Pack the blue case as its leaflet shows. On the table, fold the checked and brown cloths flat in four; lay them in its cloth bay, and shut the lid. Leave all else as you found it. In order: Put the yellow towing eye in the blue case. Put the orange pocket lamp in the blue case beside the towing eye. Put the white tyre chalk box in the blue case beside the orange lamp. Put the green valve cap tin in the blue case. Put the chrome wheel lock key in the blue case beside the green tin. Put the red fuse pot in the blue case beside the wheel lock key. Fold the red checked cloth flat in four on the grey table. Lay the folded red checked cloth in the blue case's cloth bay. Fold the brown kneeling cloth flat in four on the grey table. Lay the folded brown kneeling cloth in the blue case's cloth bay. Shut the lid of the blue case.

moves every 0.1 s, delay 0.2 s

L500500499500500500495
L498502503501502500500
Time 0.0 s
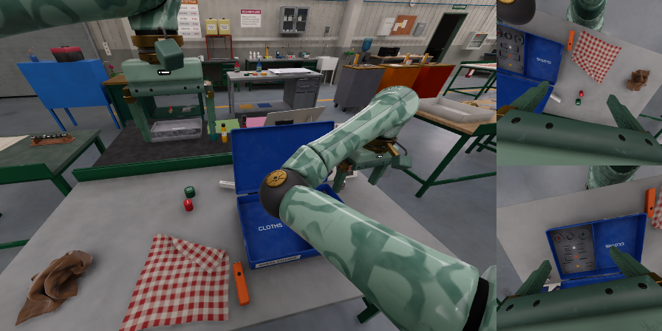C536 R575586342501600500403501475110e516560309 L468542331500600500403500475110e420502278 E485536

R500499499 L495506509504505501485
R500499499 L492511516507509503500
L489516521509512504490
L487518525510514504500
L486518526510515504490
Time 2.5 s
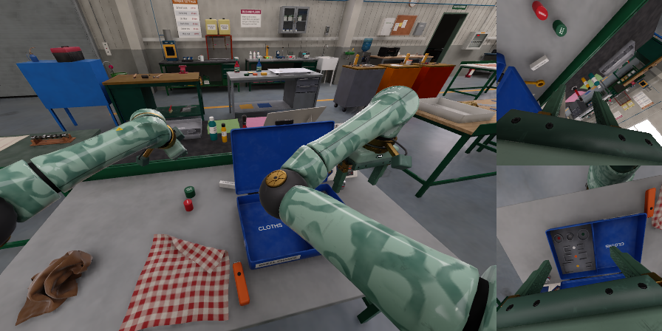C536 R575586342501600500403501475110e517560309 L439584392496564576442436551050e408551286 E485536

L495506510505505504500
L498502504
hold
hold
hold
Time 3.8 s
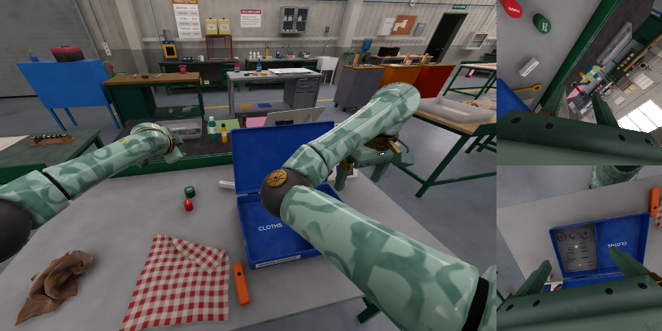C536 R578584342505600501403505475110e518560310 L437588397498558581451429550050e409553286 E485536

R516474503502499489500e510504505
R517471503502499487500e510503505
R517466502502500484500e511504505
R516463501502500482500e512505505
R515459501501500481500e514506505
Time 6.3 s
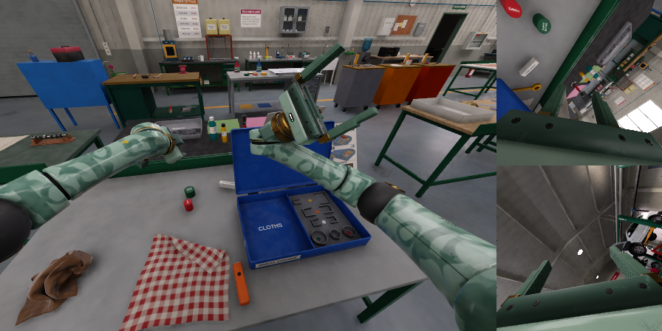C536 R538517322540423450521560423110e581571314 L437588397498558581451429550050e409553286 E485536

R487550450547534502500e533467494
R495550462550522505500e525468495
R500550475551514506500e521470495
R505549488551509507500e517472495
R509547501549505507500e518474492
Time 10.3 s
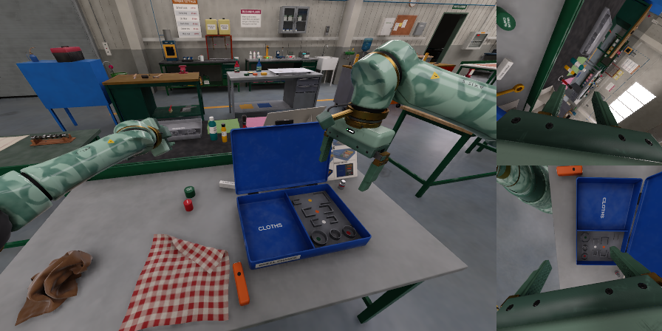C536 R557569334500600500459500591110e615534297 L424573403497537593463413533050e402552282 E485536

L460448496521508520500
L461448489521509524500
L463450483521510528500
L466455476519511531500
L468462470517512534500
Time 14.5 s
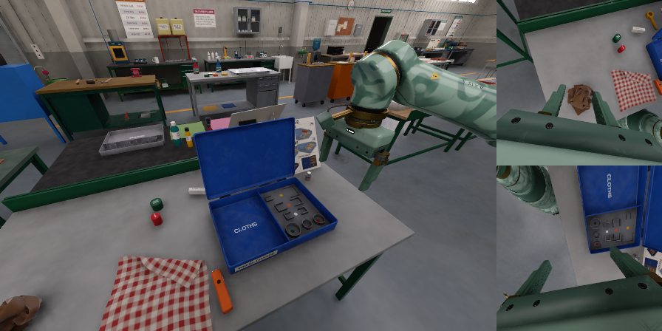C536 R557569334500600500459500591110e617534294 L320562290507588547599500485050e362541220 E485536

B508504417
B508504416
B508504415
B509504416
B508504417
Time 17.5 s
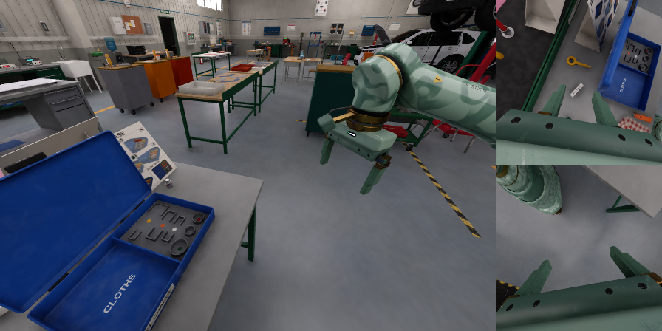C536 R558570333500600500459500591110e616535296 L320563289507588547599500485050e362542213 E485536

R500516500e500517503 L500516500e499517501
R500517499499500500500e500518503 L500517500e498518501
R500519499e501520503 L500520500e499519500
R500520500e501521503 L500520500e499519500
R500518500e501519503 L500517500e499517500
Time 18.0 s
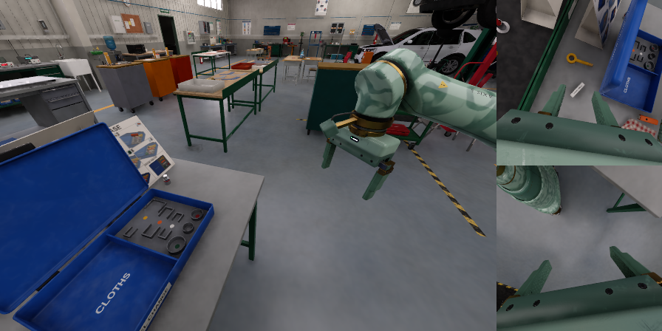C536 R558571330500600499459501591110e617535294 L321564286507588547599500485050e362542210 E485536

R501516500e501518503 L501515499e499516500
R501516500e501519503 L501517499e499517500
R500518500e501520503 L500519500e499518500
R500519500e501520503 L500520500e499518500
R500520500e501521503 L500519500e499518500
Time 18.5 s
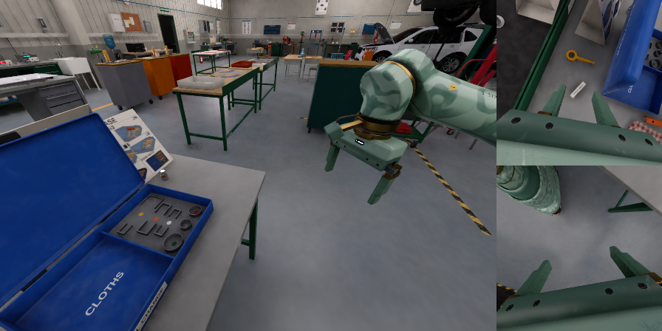C536 R559571327500600499459501591110e619537292 L322564282507588547599500485050e363543206 E485536

R500519499e501521503 L501518499e499518500
R500519499e501522504 L500518500e499518500
R500518500e501521504 L500518500499500500500e499518500
R500520500e501522503 L500520500e499517499
R501519500e501521503 L501519499e500517498
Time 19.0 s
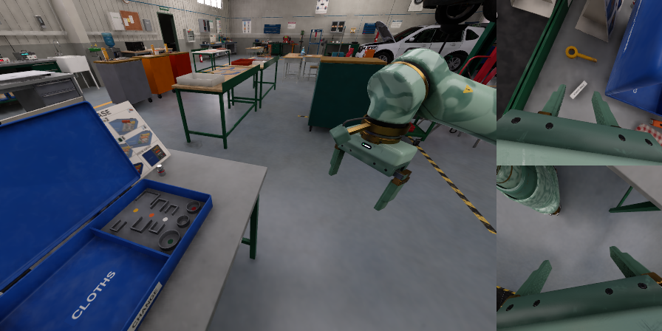C536 R560571322500600499459501591110e620538289 L323564278507588547599500485050e363542201 E485536

R501520499e501522503 L500519499e500517498
R500519499e501522504 L500519499e500517498
R500520499e501522504 L500520500e500516497
R500519500e501521504 L500518499e501515497
R501519500e501522504 L501518499e501514497
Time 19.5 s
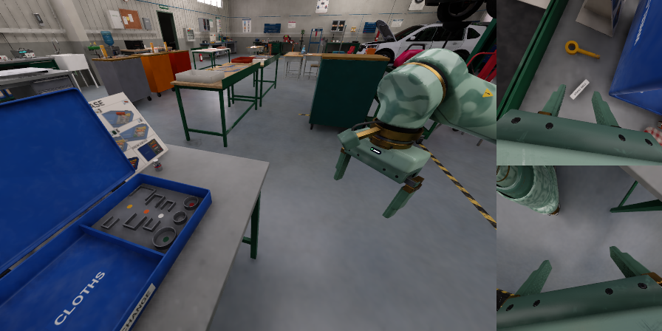C536 R561570317500600499459501591110e622538286 L324564273507588546599500485050e365540196 E485536

R501519499e501523504 L501519499501500500500e501513497
R501519499e501524504 L501518500e502513497
R500515499e500523505 L500514499e502512499
R500510499e501519504 L500510499
R500506498501500500500e500510502 L500505499e503499497
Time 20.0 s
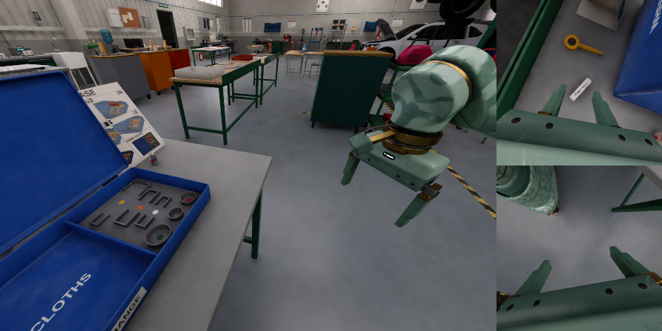C536 R563569311500600499459501591110e624538282 L326562267507588547599500485050e367535188 E485536

Le502493498
R501500499 L501500498
hold
hold
hold
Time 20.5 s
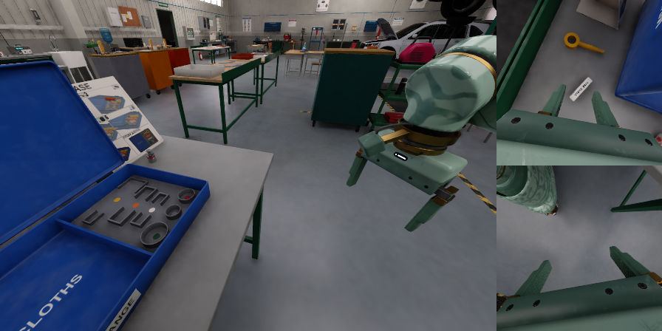C536 R564567309500600500459500591110e625537281 L326560265507588547599500485050e368530186 E485536

E504499
E522495
E550489
E584481
E616474
E639468
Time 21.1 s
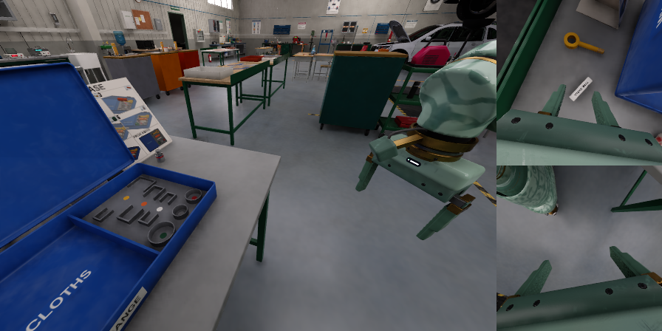C535 R569568304500600500466500594110e628538271 L329560277511588546597500478050e365531195 E489535

E652465
E653465
E643468
E622473
E591480
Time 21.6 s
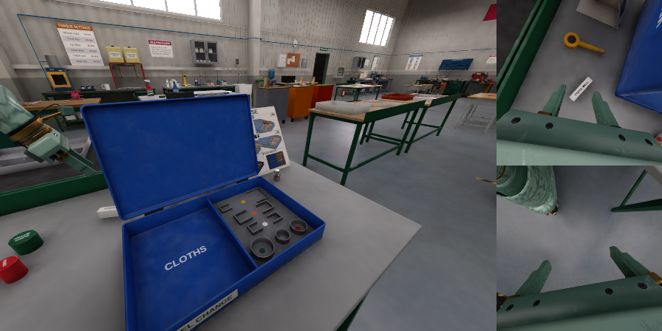C525 R602571233500600500541500591110e621541168 L411564381540588526554500416050e380535297 E533525

E555487
hold
hold
hold
hold
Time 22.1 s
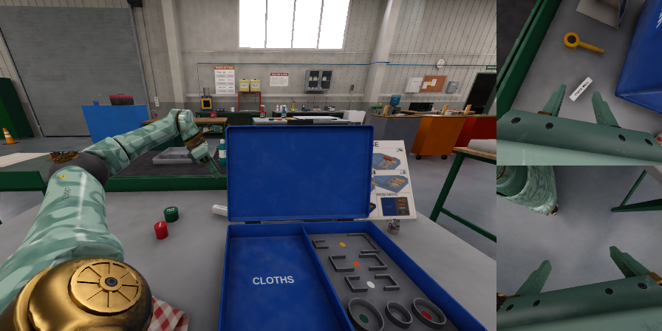C520 R596573193500600500572500569110e590543126 L476566402547588509519500402050e415537337 E555520

hold
hold
L510507501501502496492
L523515502501505493477
L535524503501508490500
L542529504501510487485
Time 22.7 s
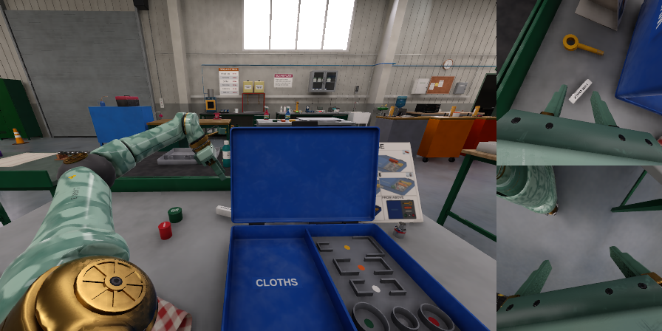C520 R596574192500600500573500568110e589544125 L482569403551586507514500401027e417539339 E556520

L546532504501511485500
L547532505501510485488
L546530504501510486500
L544527502501509487500
L542524501500507488500
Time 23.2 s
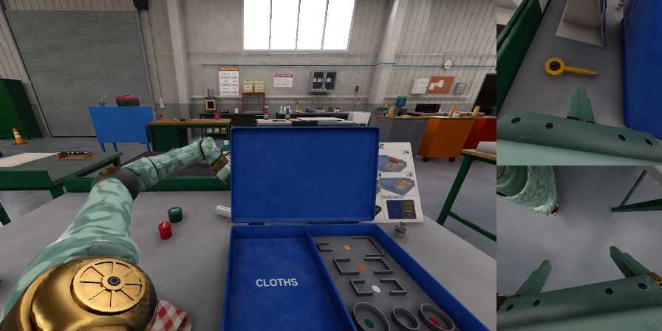C520 R596574192500600500573500568110e589544125 L503584404569572498497499400000e424547344 E556520

L538520500500504490500
L537517498500504492500
L536516498500503493500
L529517498499502494500
L519518498499502496500
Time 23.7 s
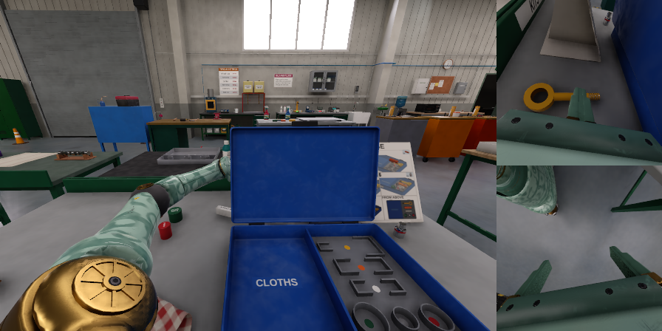C520 R596574192500600500573500568110e589544125 L524595404580558489486500401000e438560349 E556520

L507517499
L498515499501500502500
L487510498502499507500
L478504496502499512500
L472503497501498515500
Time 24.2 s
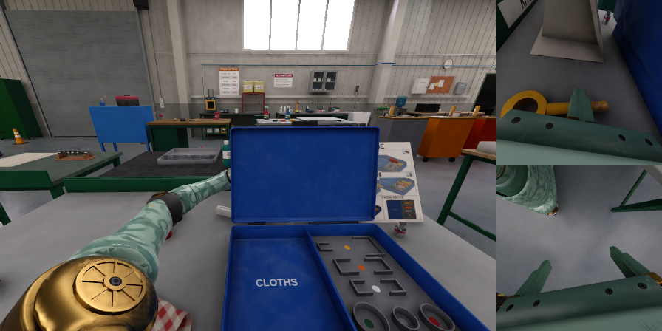C520 R596574192500600500573500568110e589544125 L530604403582556487484500401000e446567350 E556520

R499500500 L471502499501495515500
L472501502501493513500
L473501505501491511500
L475500509500490508500
L476500512500489506500
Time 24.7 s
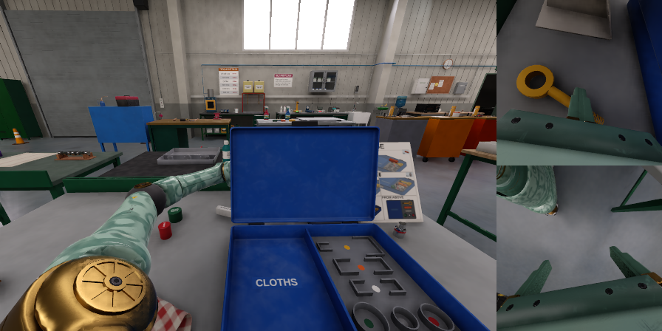C520 R596574192500600500573500568110e589544125 L515605404565576496494500400000e435558348 E556520

L478500515500487503500
L479500518500486501500
L482500521500488500500
L484500523500489500500
L489495520500491500500
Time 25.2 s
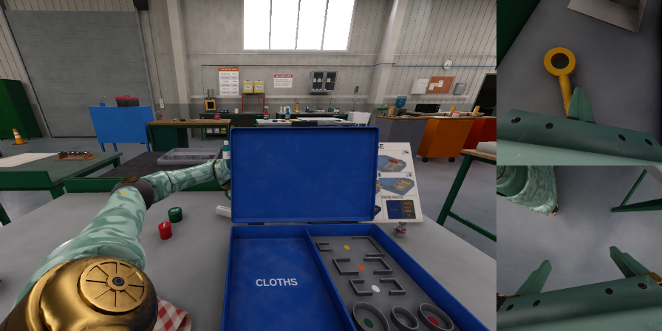C520 R596574192500600500573500568110e589544125 L504605412560579510516500401000e430555347 E556520

L493488517501493500513
L502479512504499500500
L512474507508504501531
L521478505512507503500
L525485506515509503511
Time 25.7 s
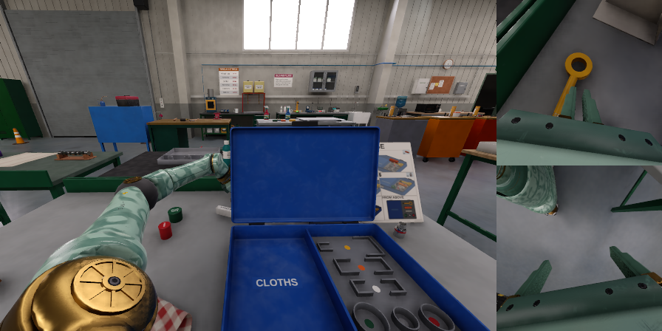C520 R596574192500600500573500568110e589544125 L502599419559579517523503403027e432555347 E556520

L523491505513508502500
L517493504510506502500
L509496502
L503498500502501500500
hold
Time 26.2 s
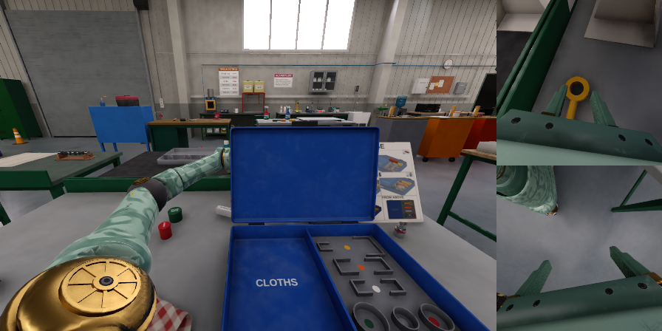C520 R596574192500600500573500568110e589544125 L513593422558577526510525404044e438557349 E556520

L499499500
L499499500
hold
hold
L495504501500500503497
L491509503499500506494
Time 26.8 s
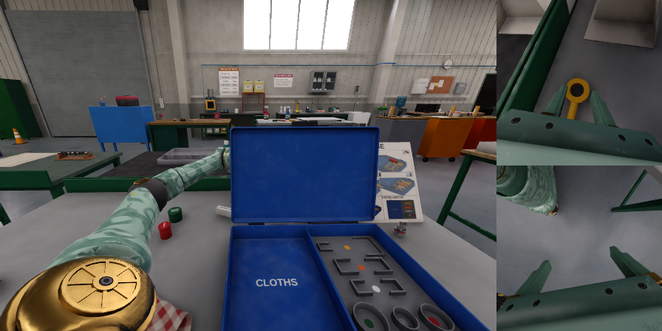C520 R596574192500600500573500568110e589544125 L513593422558577526510525404044e438557349 E556520

L486514505499500510500
L484517506499500512496
L485518505499499511500
L490518504499499507495
L495517502500500504500
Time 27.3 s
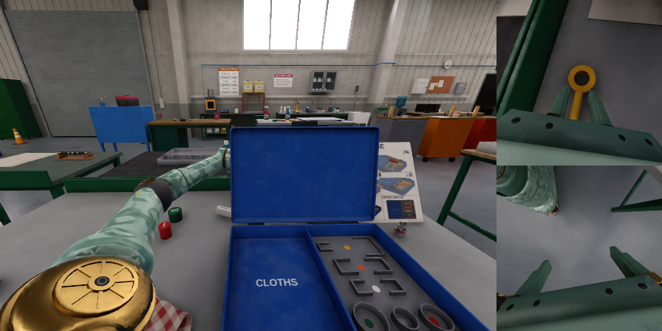C520 R596574192500600500573500568110e589544125 L507600424545586525506525403034e441558350 E556520

L498516500
L500510499
L500504500
hold
L500504500500500500471
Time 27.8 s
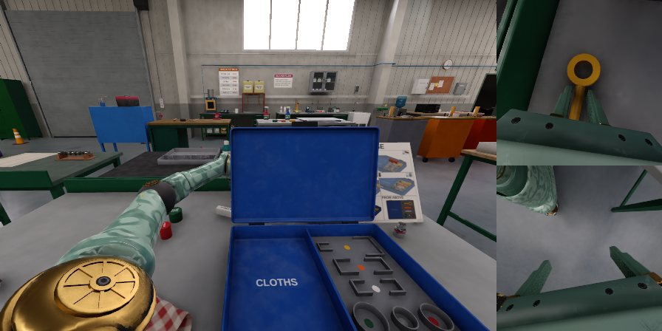C520 R596574192500600500573500568110e589544125 L505606425543587525506525403028e442559351 E556520

hold
hold
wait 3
L500491500
L499477500
L496457500500500500500
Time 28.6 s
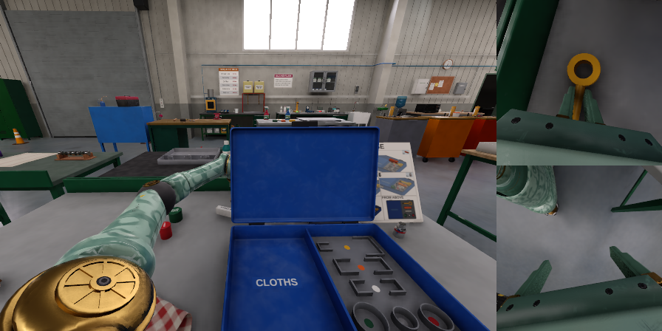C520 R596574192500600500573500568110e589544125 L505606425543587525506525403017e442559350 E556520

L490448498
L474456496
L458472495
L447485494
L445494490
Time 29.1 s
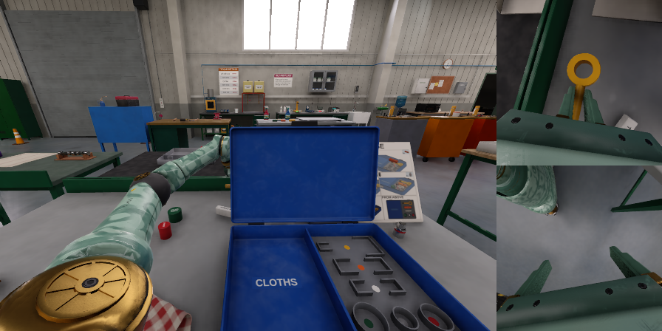C520 R596574192500600500573500568110e589544125 L495586424542587525506525403017e435552349 E556520

L449498480
L454498469500501500500e451475468
L464497458e453473462
L473499450e457476459
L481500445e463480459
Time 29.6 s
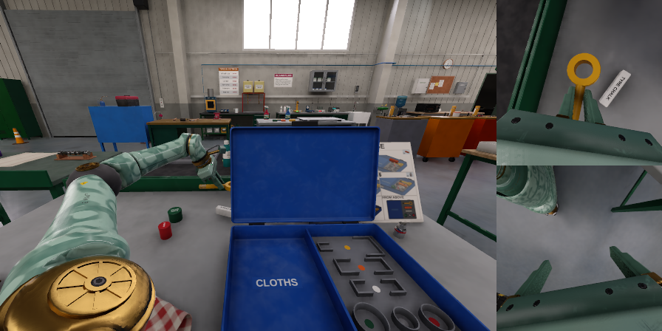C520 R596574192500600500573500568110e589544125 L471585413543587525505526403017e412541335 E556520

L487499444
L490499443
L491499443
L491499443499501499500
L491499442
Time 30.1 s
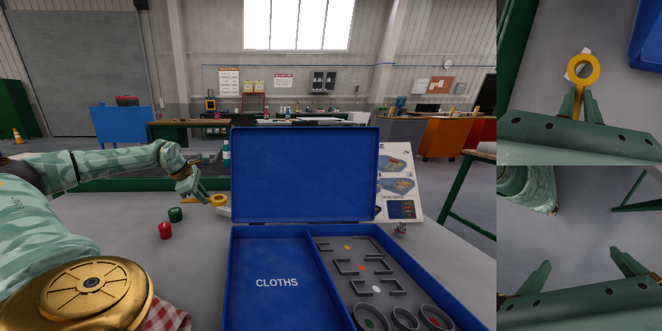C520 R596574192500600500573500568110e589544125 L463585384542587525505526403017e395532313 E556520

L494499442e484497454
L501499444e487499458
L515499450e494499473
L530499458
L544499473
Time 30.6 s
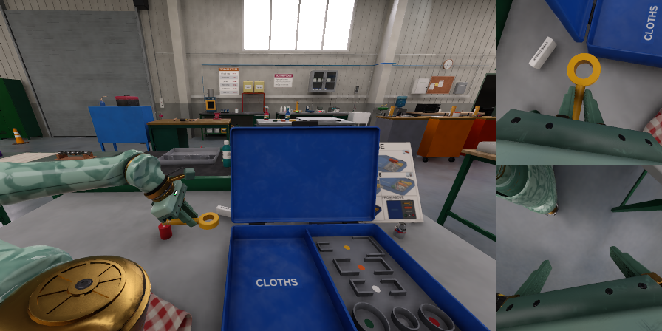C520 R596574192500600500573500568110e589544125 L461585359543587525504525403017e388530295 E556520

L553498486500502500500
L557498497e521503560
L557498502
L557498503
L557498503500501499500
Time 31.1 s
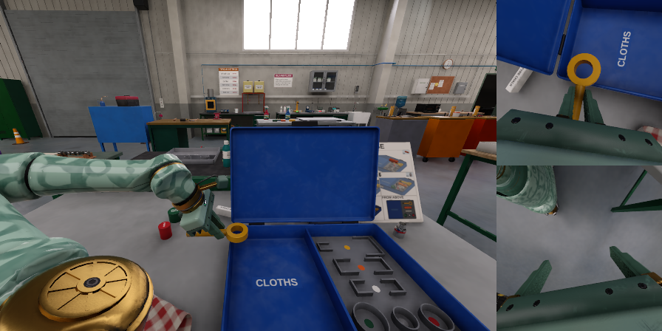C520 R596574192500600500573500568110e589544125 L485585349542588524503525403017e393528307 E556520

L558498504
L557498504
L557498503
L556498503
L556498504e567543528
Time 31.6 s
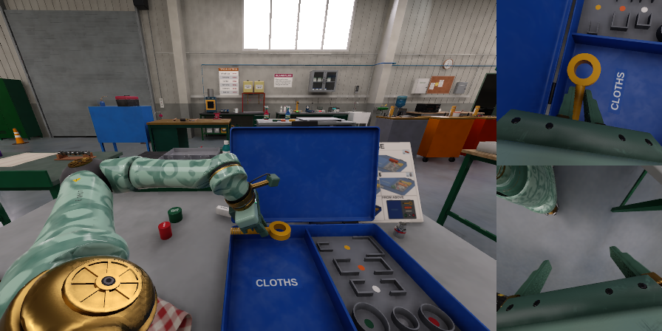C520 R596574192500600500573500568110e589544125 L518585350542587523503525403017e422545343 E556520

L557497504501501499500e566530520
L557496503
L556498503
L556497504
L556497504
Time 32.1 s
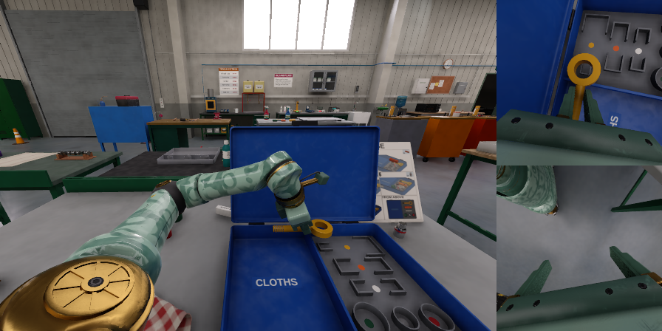C520 R596573192500600500573500568110e588543125 L547585352543587523502524403017e456561352 E556520

L555498504e552497496
L553500504501501499500e547489494
L542508503e533491494
L529518503
L514525502
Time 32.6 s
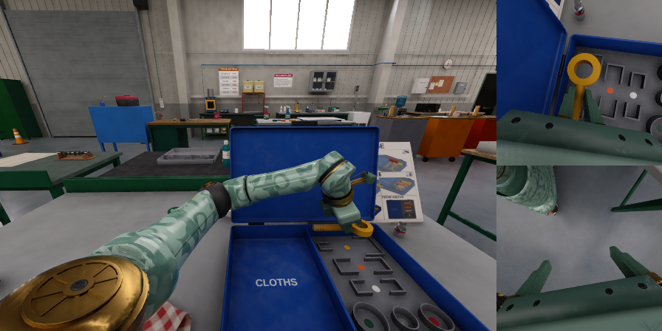C520 R596574192500600500573500568110e588544125 L573586353543588523502524403017e478560351 E556520

L504524501
L499513501
hold
hold
hold
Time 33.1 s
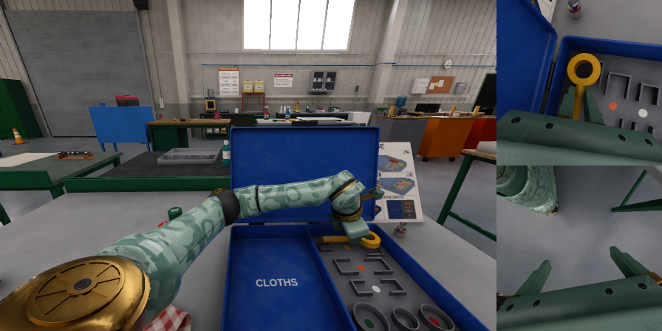C520 R596574192500600500573500568110e589544125 L579597354543587523502525403017e484564348 E556520

L499499500
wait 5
L499497499
hold
L499497499
hold
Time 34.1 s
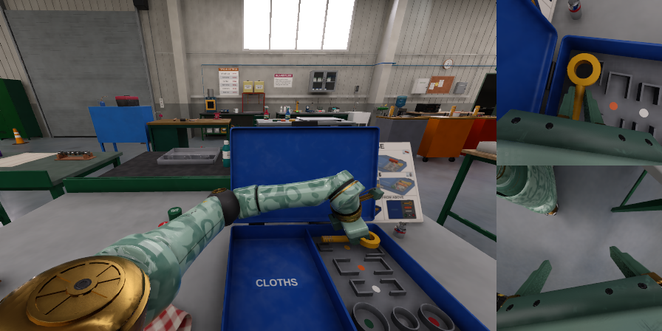C520 R596574192500600500573500568110e589544125 L578597354543587523501525403017e484564348 E556520

hold
L498498500503500501500
L497498499505499502500e502492501
L496499498508499504500e503486502
L496499498509498504500e505484501
L496500498508499504500e505486501
